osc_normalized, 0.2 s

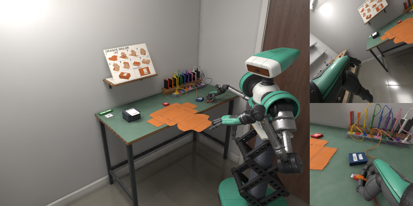R 269 -639 854, 42 26 -87, 53 -85 0, 2, tips 19 35 106, 19 59 107, 6 44 67, -10 42 59, -22 40 53. L 370 342 1129, 24 -13 -96, -84 46 -27, 96, tips 15 12 123, 21 -106 124, 4 -106 125, -13 -107 122, -28 -104 102. Base. Camera 646 1338 1763, 7 -91 -42, -100 -5 -4

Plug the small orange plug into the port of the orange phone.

[0.002, 0.002, -0.013, 0.039, -0.068, 0.000, 0.99, 0.000, 0.000, 0.000, -0.006, 0.000, 0.000, 0.000, 0.000, 0.000, 0.000, 0.000, 0.000, 0.000, -0.001, 0.007, 0.000, 0.000, 0.000, 0.000, 0.000, 0.000, -1.00, 0.000, 0.000, 0.000, 0.000, 0.000, 0.000, 0.000, 0.000, 0.000, 0.000, 0.000, 0.000, 0.000, 0.000, 0.000, 0.000, 0.000, 0.000]
